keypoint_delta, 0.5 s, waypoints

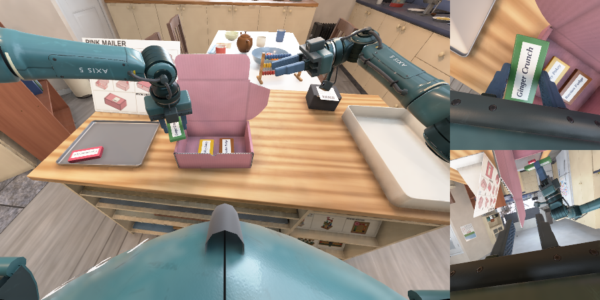R 148 197 487, -97 26 -2, 1 -2 -100, 35. L -157 345 407, -10 97 23, 94 2 33, 47. Base. Head 0 48. Camera 1273, 0 74 67, 100 0 0

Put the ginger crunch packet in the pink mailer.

R499499501501502498502502498 L631517509506499482530500523 B500500500
